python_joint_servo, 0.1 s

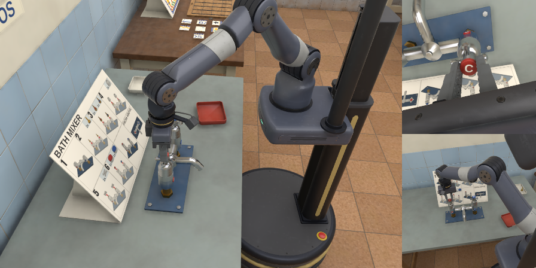R joints -40 53 52 0 75 -140, 513 378 1008, 0 0 -100, 0 100 0, 23. Torso joints 549. Base. Camera 430 1111 1732, -2 -75 -66, -100 1 2
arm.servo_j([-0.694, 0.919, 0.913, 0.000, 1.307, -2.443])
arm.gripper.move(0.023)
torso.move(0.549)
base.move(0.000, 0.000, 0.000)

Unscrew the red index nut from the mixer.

arm.servo_j([-0.694, 0.919, 0.913, 0.000, 1.308, -2.747])
arm.gripper.move(0.000)
